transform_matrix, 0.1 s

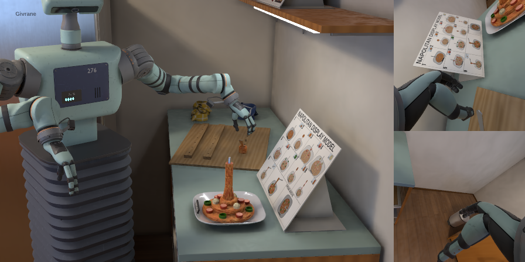R 419 -203 216, 0 0 -100, 100 0 0, 81, tips 13 -10 103, 18 89 104, 3 90 105. L 217 588 155, -4 21 -98, -97 -23 0, 45, tips 12 -10 105, 18 -68 105, 4 -68 105. Base. Camera 1555 -618 752, -76 56 -32, 59 81 0
right matrix: 0.000 1.000 -0.002 0.419 1.000 0.000 0.000 -0.203 0.000 -0.002 -1.000 0.216; gripper: 0.081; thumb: 0.013 -0.010 0.103; index: 0.018 0.089 0.104; middle: 0.003 0.090 0.105
left matrix: 0.221 -0.974 -0.045 0.217 -0.952 -0.225 0.205 0.588 -0.210 -0.003 -0.978 0.155; gripper: 0.045; thumb: 0.012 -0.010 0.105; index: 0.018 -0.068 0.105; middle: 0.004 -0.068 0.105
base: 0.000 0.000 0.000

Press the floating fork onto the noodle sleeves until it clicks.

right matrix: 0.000 1.000 -0.002 0.419 1.000 0.000 0.001 -0.203 0.001 -0.002 -1.000 0.216
left matrix: 0.355 -0.933 -0.054 0.179 -0.923 -0.359 0.139 0.619 -0.149 0.001 -0.989 0.148; gripper: 0.046; thumb: 0.012 -0.011 0.105; middle: 0.004 -0.069 0.105
